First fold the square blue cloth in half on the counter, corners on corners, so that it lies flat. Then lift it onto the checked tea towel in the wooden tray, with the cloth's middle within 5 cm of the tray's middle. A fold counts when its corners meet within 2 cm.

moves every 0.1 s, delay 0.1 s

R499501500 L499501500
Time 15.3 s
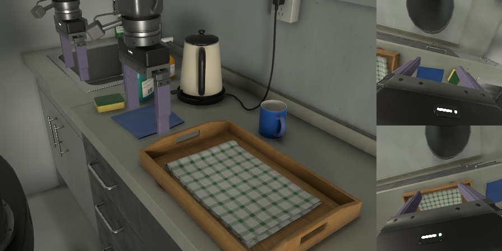C530 R483589416500600500445500583110e419516361 L425599503500600500445500584110e356515457

Le494500508
Le486502521
L499500499e482504529
Le483505529
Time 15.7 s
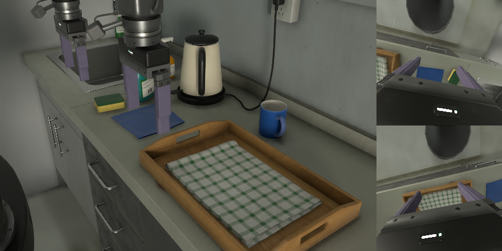C530 R483589416500600500445500583110e419516361 L425599503500600500445500584110e351516464

R499500499 Le487505525
Le491505519
Le494504513
hold
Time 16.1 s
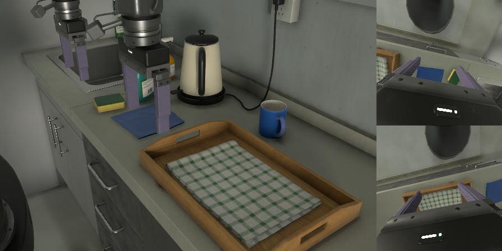C530 R483589416500600500445500583110e419516361 L425599503500600500445500584110e348518472

L499501500e497502506
Le497502506
hold
hold
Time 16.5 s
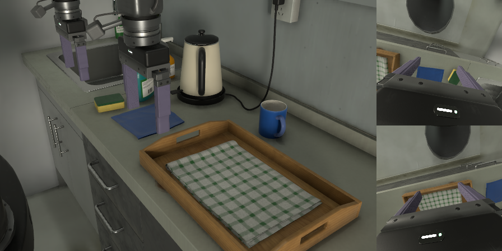C530 R483589416500600500445500583110e419516361 L425599503500600500445500584110e346519475

hold
hold
Le498501503
hold
hold
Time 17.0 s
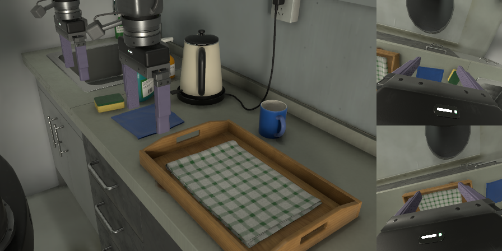C530 R483589416500600500445500583110e419516361 L425599503500600500445500583110e346519476

L506505507501499499460
L514511515501499498460
L521516522501498498460e518506518
L525520527502498497500
